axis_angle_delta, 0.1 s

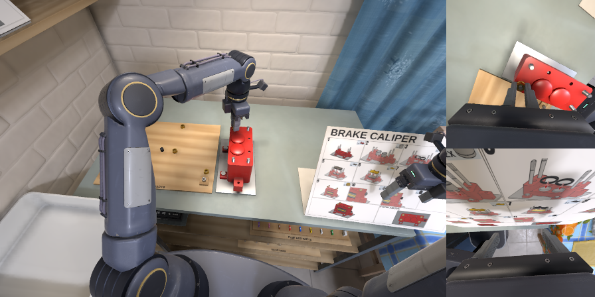R 383 -420 967, 0 1 -100, 12 -99 -1, 92. L 564 77 966, -1 1 -100, -88 -48 0, 16. Base. Head 12 50. Camera 48 15 1461, 62 13 -77, 20 -98 0

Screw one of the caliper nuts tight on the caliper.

right rotation: -1.00 0.03 0.01 0.1
left position: 0.0 0.0 0.0; rotation: 0.00 0.00 -1.00 30.7; gripper: 0.0
base: 0.0 0.0 0.0
